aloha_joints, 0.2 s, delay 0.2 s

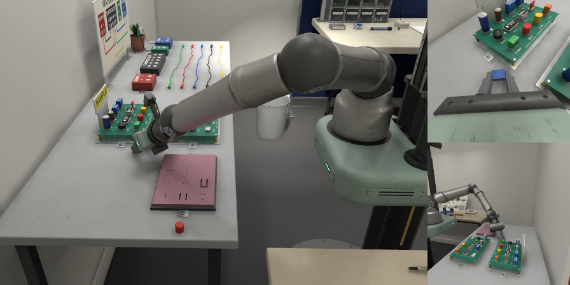R joints -57 69 -59 108 48 6 32, 637 -6 17, 54 -54 -64, -71 -70 0, 28. Torso joints 448. Base. Camera 409 906 559, 2 -87 -50, -100 -2 0
[-0.996, 1.207, -1.036, 1.885, 0.830, 0.112, 0.556, 0.25, 0.448, 0.000, 0.000, 0.000]

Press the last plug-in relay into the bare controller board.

[-0.936, 1.084, -1.039, 1.887, 0.733, 0.222, 0.446, 0.00, 0.448, 0.000, 0.000, 0.000]
